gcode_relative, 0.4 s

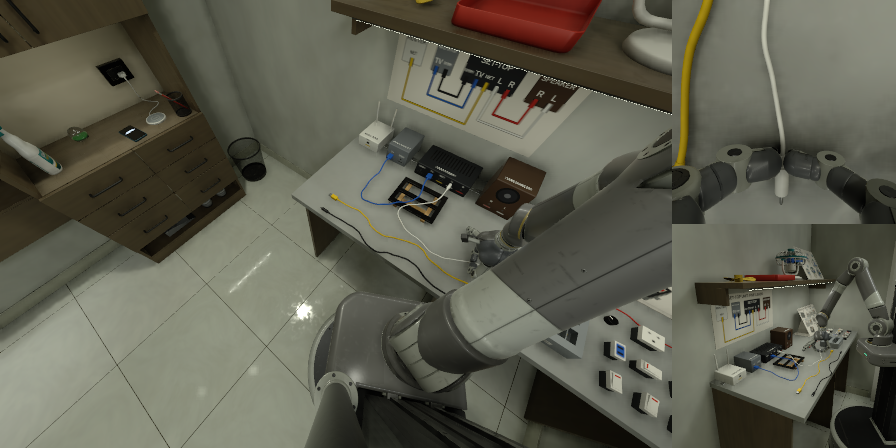R 369 -246 6, 4 0 -100, 97 -23 4, 1, tips 0 -14 159, 30 124 157, 0 10 161, -30 125 157. Base. Camera 7 169 741, 51 9 -86, 18 -98 0

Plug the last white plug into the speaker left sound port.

G91 G1 X0.0 Y0.0 Z0.0 A0.0 B0.0 C0.0 S0.4
M100 (thumb) 0.0 4.2 -1.2
M100 (index) 0.0 -11.3 8.7
M100 (middle) 0.0 -3.2 -2.9
M100 (ring) 0.0 -12.0 9.4
